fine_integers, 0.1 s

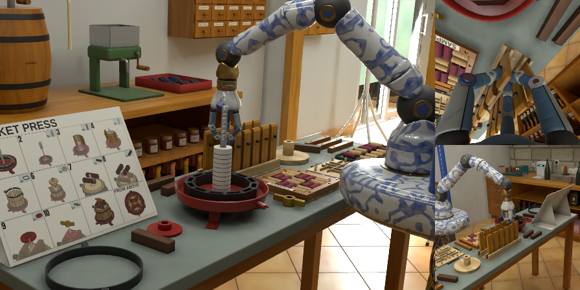R 573 146 142, 0 0 -100, 100 -8 0, 6, tips 0 -20 146, 6 4 145, -6 4 145. Base. Camera -416 1544 572, 57 -78 -25, -80 -59 4
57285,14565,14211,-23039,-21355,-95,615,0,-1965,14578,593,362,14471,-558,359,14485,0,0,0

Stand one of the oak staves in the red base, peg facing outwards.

57296,14577,16283,-23038,-21355,-95,0,0,-854,14029,-588,-310,13680,623,-404,13675,0,0,0
